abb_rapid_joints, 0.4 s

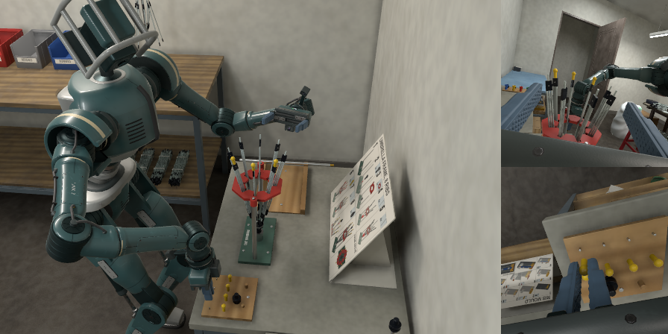R joints 78 64 -103 108 -107 64 -142, 424 -306 69, 11 2 -99, -18 98 0, 10. L joints 38 21 -4 73 -53 95 -67, 501 160 344, -14 -96 23, -99 15 1, 100. Torso joints 369. Base. Camera 828 -1162 1149, -25 78 -58, 95 30 -2
T_ROB_R: MoveAbsJ [77.8,64.4,-103.1,108.2,-107.5,64.0,-141.8], vmax, fine, tool0;
T_ROB_R: g_MoveTo 10.1;
T_ROB_L: MoveAbsJ [37.9,21.4,-4.2,72.9,-52.9,95.3,-66.7], vmax, fine, tool0;
T_ROB_L: g_MoveTo 100.0;
Set_torso [369.5];
Set_base [0.0,0.0,0.0];

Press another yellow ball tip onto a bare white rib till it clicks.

T_ROB_R: MoveAbsJ [89.0,64.2,-96.5,118.1,-100.6,77.5,-135.3], vmax, fine, tool0;
T_ROB_R: g_MoveTo 0.1;
T_ROB_L: MoveAbsJ [37.8,21.3,-4.2,72.7,-53.0,95.5,-67.0], vmax, fine, tool0;
Set_torso [371.5];
Set_base [-0.1,0.1,0.0];
